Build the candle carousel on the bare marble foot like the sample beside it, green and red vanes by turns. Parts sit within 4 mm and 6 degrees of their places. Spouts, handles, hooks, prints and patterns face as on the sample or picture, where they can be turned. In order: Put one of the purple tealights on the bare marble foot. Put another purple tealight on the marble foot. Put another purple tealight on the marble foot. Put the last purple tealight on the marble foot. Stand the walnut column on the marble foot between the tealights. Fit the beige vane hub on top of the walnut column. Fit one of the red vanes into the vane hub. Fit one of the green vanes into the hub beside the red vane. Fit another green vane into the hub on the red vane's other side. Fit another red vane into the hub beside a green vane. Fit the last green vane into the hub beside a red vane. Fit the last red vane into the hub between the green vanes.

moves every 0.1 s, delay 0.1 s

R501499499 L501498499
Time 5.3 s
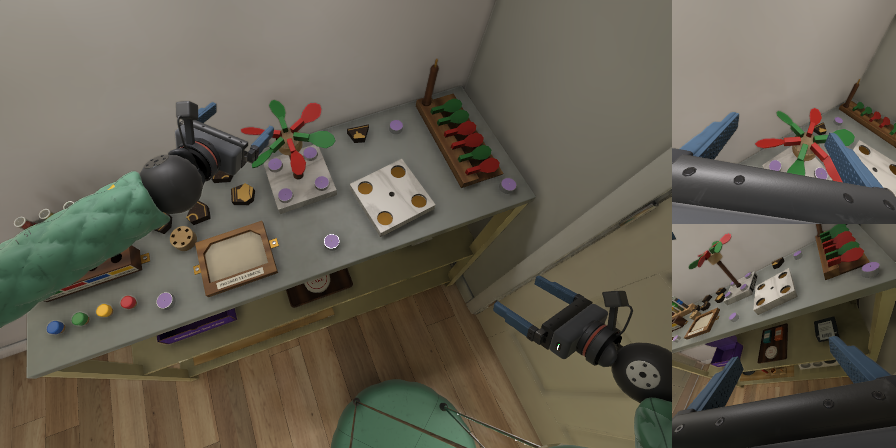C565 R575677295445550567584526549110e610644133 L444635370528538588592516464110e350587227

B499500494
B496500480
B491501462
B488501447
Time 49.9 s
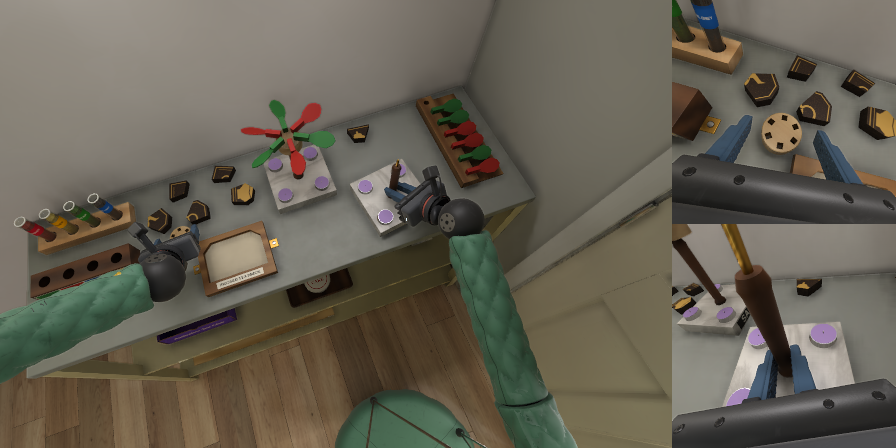C565 R519696365444551565575500566018e584684209 L390696335470568567591500541079e348579219

R501508499e502500505
R501510499
R500513499
R500516499
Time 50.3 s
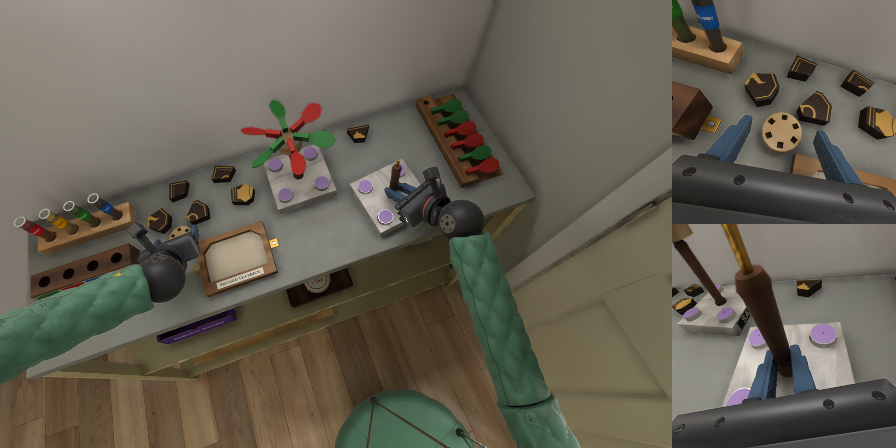C565 R519695365443550565575500566018e585684209 L390696334470568567591500541079e348580219

R500518499
R501500500500500500500
R501499499498500499500
hold
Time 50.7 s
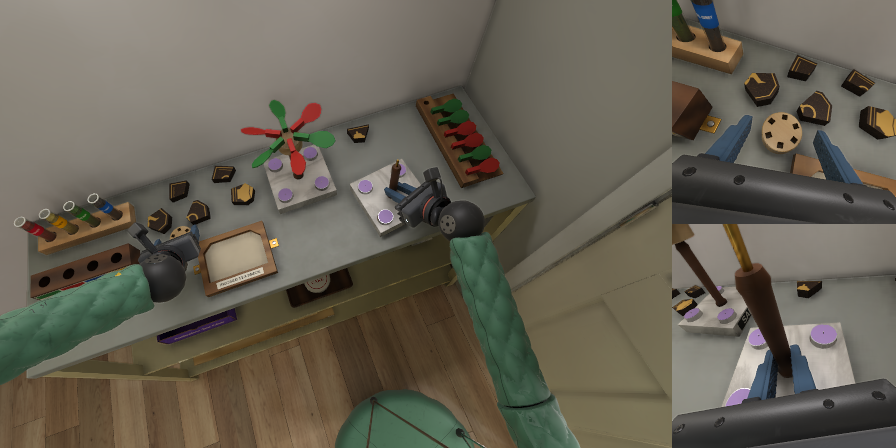C565 R519696365443549566575500566018e586684209 L390696335470568567591500541079e348580219

hold
hold
hold
hold
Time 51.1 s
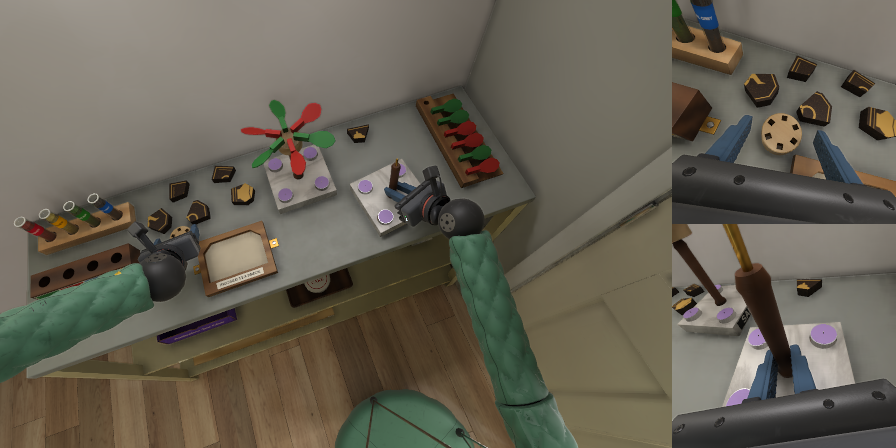C565 R519696365443551565575500566018e585684209 L390696335470568567591500541079e348579219

R502498499501500501500
hold
hold
R501498499
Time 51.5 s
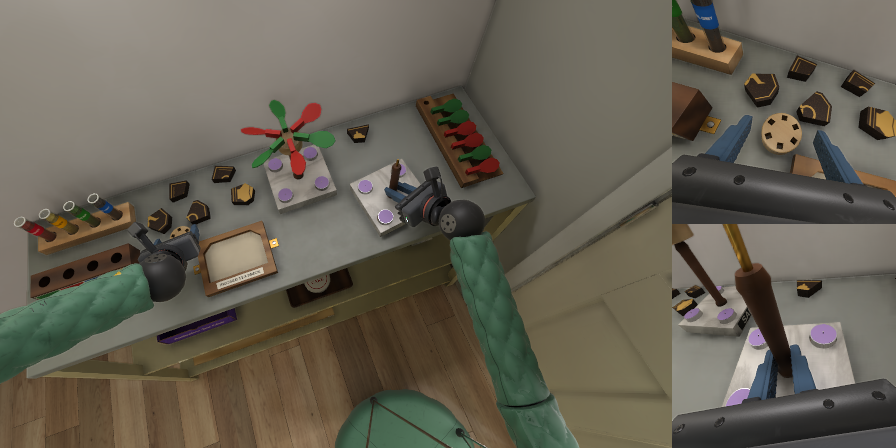C565 R519695365443550565575500566018e585684208 L390696335470568567591500541079e348579219

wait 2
L500503502
L499508506
L498513507
L498515505
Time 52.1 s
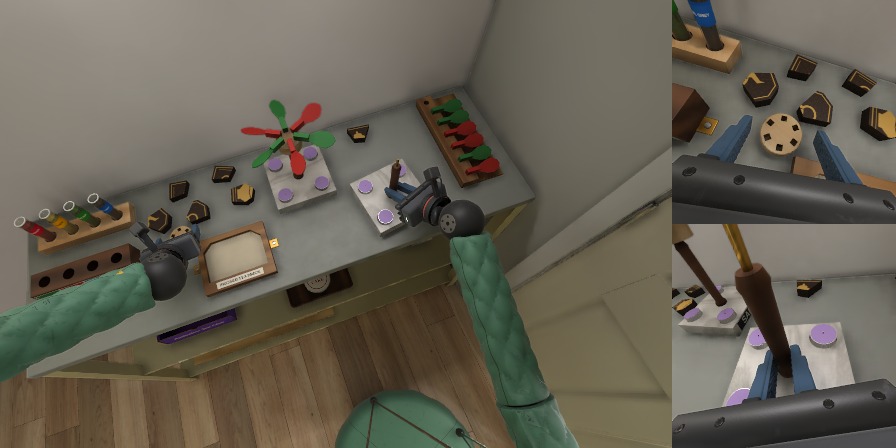C565 R519695365443550565575500566018e585684208 L390698336470568567591500541079e349581220

L499515503
L501512501
L501506500
hold
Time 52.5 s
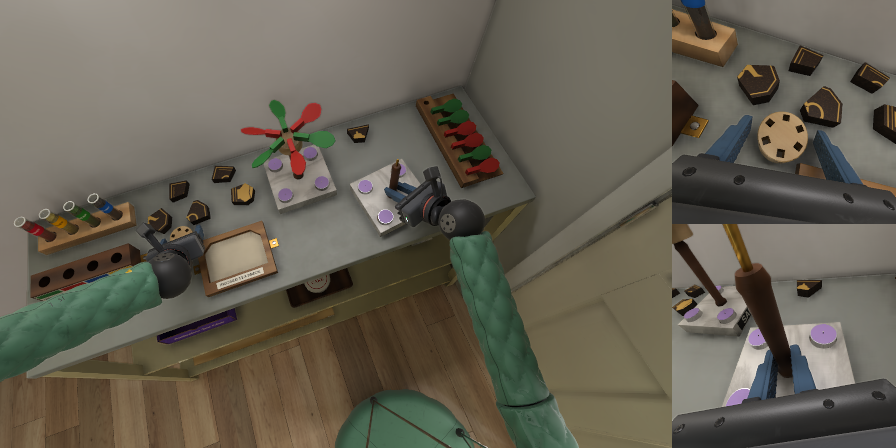C565 R519695365443550565575500566018e585684208 L389705338470568567591500541079e350585222

hold
L501498499
L501498499500500501469
hold
hold
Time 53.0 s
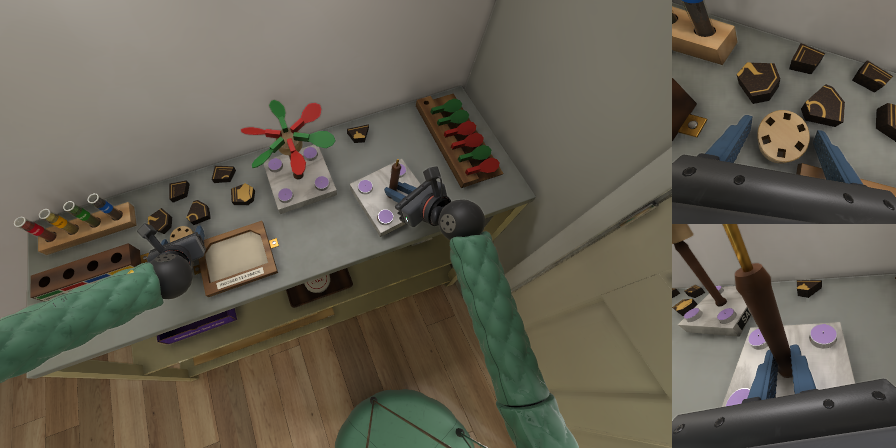C565 R519695365443550565575500566018e585684208 L389705338470568567591500541072e350586223

hold
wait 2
R501498499500500500529
hold
hold
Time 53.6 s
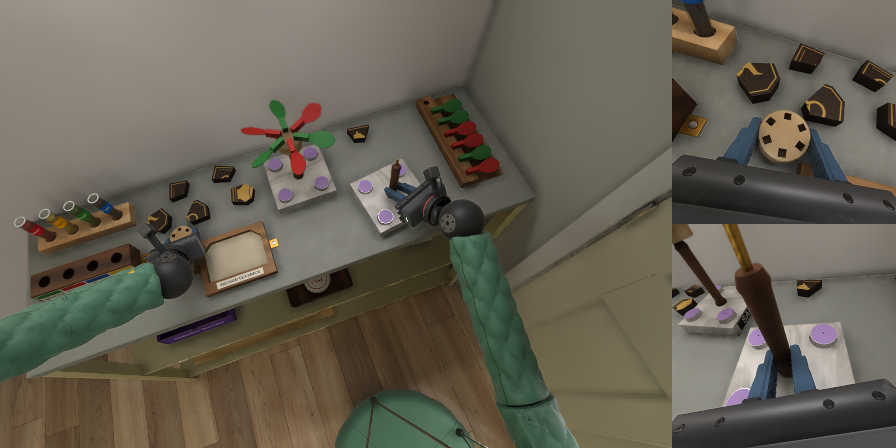C565 R519695365443550565575500566024e585684208 L389705338470568567591500541057e350586223

hold
hold
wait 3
R506496493 L501492499
R511493487 L503486499
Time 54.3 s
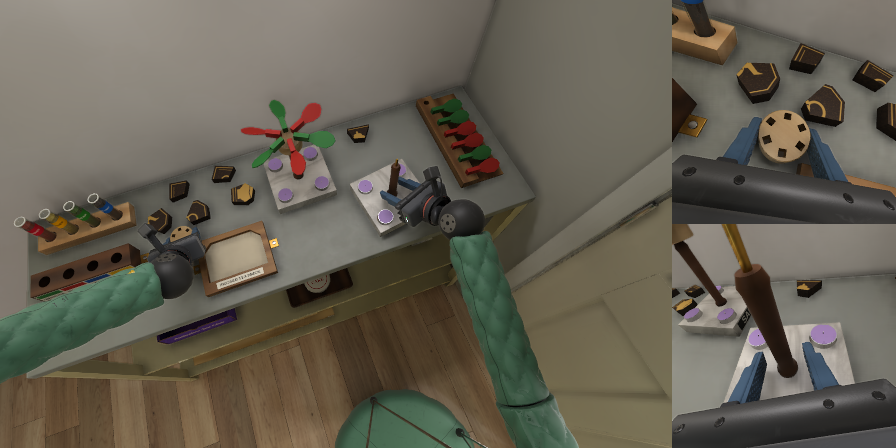C565 R519695365443550565575500566047e585684208 L389705338470568567591500541057e350586223

R513492484 L506478500
R514491484e509500491 L511472502
R517487483e510500490 L517463504
R522481481500501501500e510500487 L524455505500501500500
